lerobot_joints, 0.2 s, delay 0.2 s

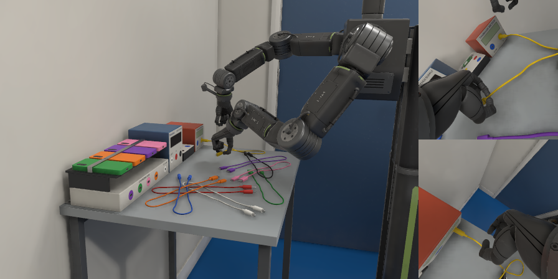R joints 92 25 -119 76 86 -73 152, 588 -173 914, 14 36 -92, -10 -92 -37, 6, tips 14 26 90, 15 53 92, 5 36 62, -8 34 56, -18 33 50. L joints 29 18 -52 97 12 -69 37, 520 22 850, 3 -1 -100, -95 30 -3, 0, tips 15 -31 90, 16 -46 91, 5 -38 54, -8 -34 49, -18 -34 44. Torso joints 785. Base. Camera 175 1392 1255, 27 -93 -24, -96 -28 1
{"right_j1.pos": 92.1, "right_j2.pos": 25.2, "right_j3.pos": -119.5, "right_j4.pos": 75.7, "right_j5.pos": 86.1, "right_j6.pos": -73.0, "right_j7.pos": 151.9, "right_grip.pos": 7, "right_thumb_x.pos": 14.2, "right_thumb_y.pos": 26.2, "right_thumb_z.pos": 90.5, "right_index_x.pos": 14.7, "right_index_y.pos": 53.1, "right_index_z.pos": 91.7, "right_middle_x.pos": 4.9, "right_middle_y.pos": 36.0, "right_middle_z.pos": 61.7, "right_ring_x.pos": -8.5, "right_ring_y.pos": 33.8, "right_ring_z.pos": 55.6, "right_little_x.pos": -18.2, "right_little_y.pos": 32.8, "right_little_z.pos": 50.0, "left_j1.pos": 29.4, "left_j2.pos": 18.2, "left_j3.pos": -51.6, "left_j4.pos": 96.9, "left_j5.pos": 11.5, "left_j6.pos": -69.0, "left_j7.pos": 37.1, "left_grip.pos": 0, "left_thumb_x.pos": 14.9, "left_thumb_y.pos": -31.4, "left_thumb_z.pos": 90.0, "left_index_x.pos": 16.1, "left_index_y.pos": -45.6, "left_index_z.pos": 91.1, "left_middle_x.pos": 5.3, "left_middle_y.pos": -37.6, "left_middle_z.pos": 53.7, "left_ring_x.pos": -8.0, "left_ring_y.pos": -34.2, "left_ring_z.pos": 48.9, "left_little_x.pos": -17.9, "left_little_y.pos": -33.7, "left_little_z.pos": 44.2, "t1.pos": 784.9, "forward.pos": 0.0, "left.pos": 0.0, "turn_left.pos": 0.0}

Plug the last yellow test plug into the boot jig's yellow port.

{"right_j1.pos": 92.1, "right_j2.pos": 25.2, "right_j3.pos": -119.5, "right_j4.pos": 75.6, "right_j5.pos": 86.1, "right_j6.pos": -73.0, "right_j7.pos": 151.9, "right_grip.pos": 8, "right_thumb_x.pos": 14.2, "right_thumb_y.pos": 25.7, "right_thumb_z.pos": 89.6, "right_index_x.pos": 14.4, "right_index_y.pos": 53.0, "right_index_z.pos": 91.5, "right_middle_x.pos": 4.8, "right_middle_y.pos": 36.4, "right_middle_z.pos": 61.4, "right_ring_x.pos": -8.5, "right_ring_y.pos": 33.8, "right_ring_z.pos": 55.6, "right_little_x.pos": -18.0, "right_little_y.pos": 32.8, "right_little_z.pos": 50.1, "left_j1.pos": 36.1, "left_j2.pos": 23.7, "left_j3.pos": -53.9, "left_j4.pos": 94.7, "left_j5.pos": 35.2, "left_j6.pos": -60.0, "left_j7.pos": 11.6, "left_grip.pos": 0, "left_thumb_x.pos": 15.4, "left_thumb_y.pos": -34.8, "left_thumb_z.pos": 88.6, "left_index_x.pos": 16.5, "left_index_y.pos": -42.2, "left_index_z.pos": 89.7, "left_middle_x.pos": 5.3, "left_middle_y.pos": -37.6, "left_middle_z.pos": 53.6, "left_ring_x.pos": -8.5, "left_ring_y.pos": -34.7, "left_ring_z.pos": 48.4, "left_little_x.pos": -17.9, "left_little_y.pos": -34.6, "left_little_z.pos": 44.2, "t1.pos": 784.9, "forward.pos": 0.1, "left.pos": 0.0, "turn_left.pos": 0.0}
